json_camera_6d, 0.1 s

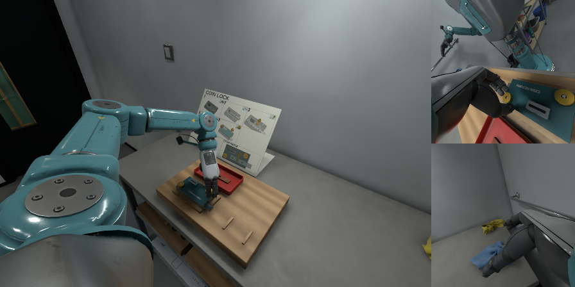R 443 343 102, -16 -2 99, 97 -18 15, 96, tips 15 -12 123, 21 106 124, 4 106 125. L -23 154 635, -1 83 56, -30 -53 79, 29, tips 15 -25 124, 24 -68 125, 7 -69 125. Base. Head 55 34. Camera 568, 0 -83 -55
{"right": {"position": [0.443, 0.343, 0.102], "rotation": [-0.171, -0.984, -0.051, 0.973, -0.177, 0.149], "gripper": 0.096, "thumb": [0.015, -0.012, 0.123], "index": [0.021, 0.106, 0.124], "middle": [0.004, 0.106, 0.125]}, "left": {"position": [-0.023, 0.154, 0.635], "rotation": [-0.953, 0.165, -0.256, -0.304, -0.531, 0.791], "gripper": 0.029, "thumb": [0.015, -0.025, 0.124], "index": [0.024, -0.068, 0.125], "middle": [0.007, -0.069, 0.125]}, "base": [0.000, 0.000, 0.000], "head": [0.953, 0.588]}

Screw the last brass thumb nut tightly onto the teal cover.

{"right": {"position": [0.443, 0.343, 0.102], "rotation": [-0.171, -0.984, -0.051, 0.973, -0.176, 0.149], "gripper": 0.096, "thumb": [0.015, -0.012, 0.123], "index": [0.021, 0.106, 0.124], "middle": [0.004, 0.106, 0.125]}, "left": {"position": [-0.023, 0.154, 0.634], "rotation": [-0.691, 0.400, -0.602, -0.723, -0.385, 0.574], "gripper": 0.028, "thumb": [0.015, -0.026, 0.124], "index": [0.024, -0.068, 0.125], "middle": [0.007, -0.069, 0.125]}, "base": [0.000, 0.000, 0.000], "head": [0.952, 0.588]}
